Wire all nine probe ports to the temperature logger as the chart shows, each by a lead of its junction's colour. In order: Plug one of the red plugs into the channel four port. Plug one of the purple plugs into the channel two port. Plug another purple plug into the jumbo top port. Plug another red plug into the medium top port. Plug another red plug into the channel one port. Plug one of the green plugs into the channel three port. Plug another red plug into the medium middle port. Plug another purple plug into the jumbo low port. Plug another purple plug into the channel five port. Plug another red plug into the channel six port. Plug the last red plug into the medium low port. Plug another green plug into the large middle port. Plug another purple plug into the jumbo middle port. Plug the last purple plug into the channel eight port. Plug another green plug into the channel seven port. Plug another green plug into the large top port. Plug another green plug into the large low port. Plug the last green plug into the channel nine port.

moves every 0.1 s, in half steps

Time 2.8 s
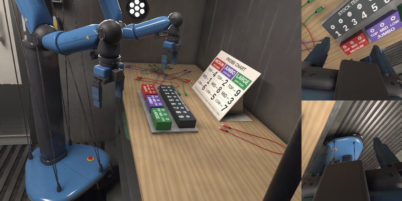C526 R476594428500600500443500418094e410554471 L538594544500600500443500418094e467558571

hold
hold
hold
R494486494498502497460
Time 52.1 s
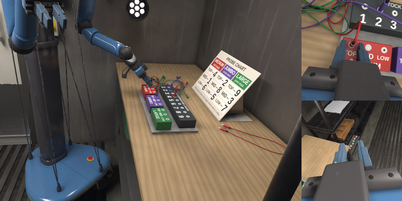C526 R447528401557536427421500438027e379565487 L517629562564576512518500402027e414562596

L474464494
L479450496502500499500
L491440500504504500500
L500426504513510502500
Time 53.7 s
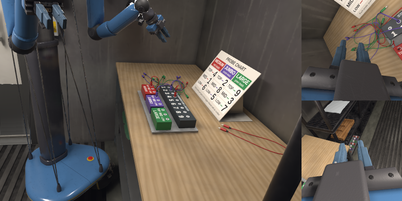C526 R446528401557536427421500438027e379565487 L536563573563570534449570450027e437565582

L579460538544532521500
L584472539542532522500
L590482541541530523500
L590494541538528522500
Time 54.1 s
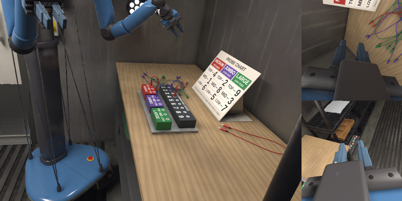C526 R447528401557536427421500438027e379565487 L554557582560568541429570488027e456562577

L584506539532526521500
L574516534526520517500
L564524528521516513500
L550528523515512510500
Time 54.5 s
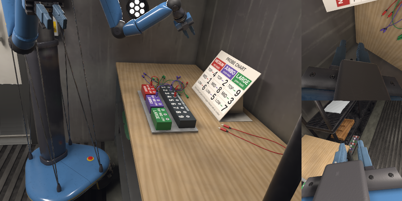C526 R447528401557536427421500438027e379565487 L571559590557568546420559513027e469558576

L537528516510510506500
L520516507
L504506502501502502500
L497500499500500500500
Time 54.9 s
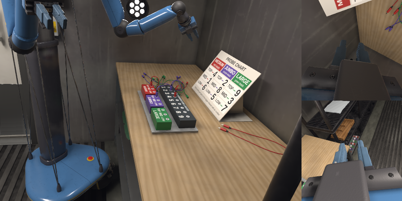C526 R447528401557536427421500438027e379565487 L577563592557567547419555520027e471557577

hold
hold
R500506500e500506500 L500506500e500506500
R500518500e500518500 L500518500e500518500
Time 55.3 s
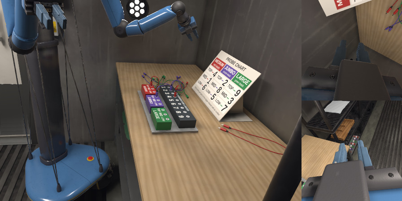C526 R446528401557536427421500438027e379565487 L576564592557567547419555520027e471558577

R500530500e500530500 L500530500e500530500
R500538500e498538501 L500540500e500538500
R500548500e494542506 L500548500e498542501
R500550500e493542508 L500550500e497542502
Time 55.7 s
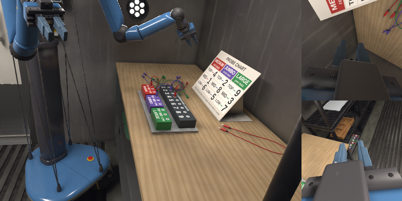C526 R447536401557536427421500438027e378573488 L576571592557567547419555520027e471565577

R500544500e496540505 L500544500e498540501
R498536501e500540500 L500538500e500538500
R498536501e502540499 L500538500e500540500
R500538500e502540499 L500538500e500540500
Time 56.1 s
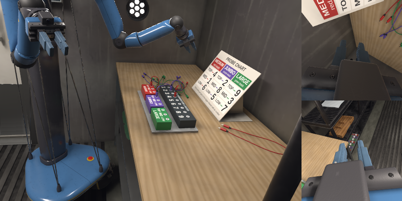C526 R446547401557536427421500438027e378582489 L576582592557567547419555520027e471574577

R500540500e500540500 L498540501e500540500
R500536500e502540499 L498538501e500540500
R500536500e502540499 L500538500e502540499
R500538500e502540499 L500536500e502540499
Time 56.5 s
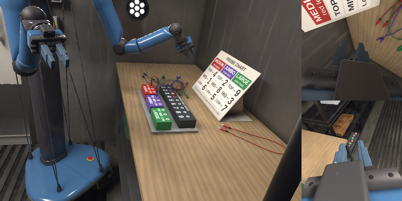C526 R447554401557536427421500438027e378591489 L576590592557567547419555520027e471583577

R500540500e500540500 L500540500e500540500
R500540500e498540501 L500540500e500540500
R500540500e498540501 L500540500e500540500
R500538500e500540500 L500538500e500540500
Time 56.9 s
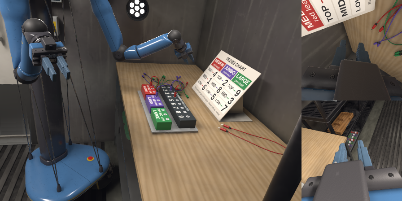C526 R447564401557536427421500438027e378599489 L576600592557567547419555520027e471592577

R500534500e502540496 L500534500e502538499
R498524501e508538491 L498524501e504538500
R498512501e505524493 L498512501e504524500
R500504500
